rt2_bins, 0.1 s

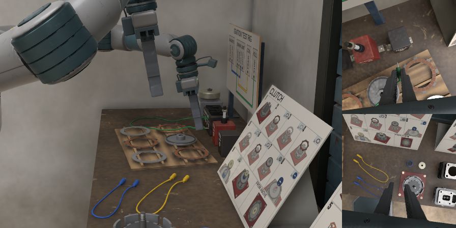R 476 -350 329, 17 -3 -99, -16 -99 0, 28. L 734 123 91, 21 -8 -98, -34 -94 1, 10. Base. Camera 232 -1372 561, 25 93 -26, 97 -26 1

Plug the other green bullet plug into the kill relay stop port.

0 128 128 128 128 128 128 200 131 123 121 128 129 135 255 128 128 128
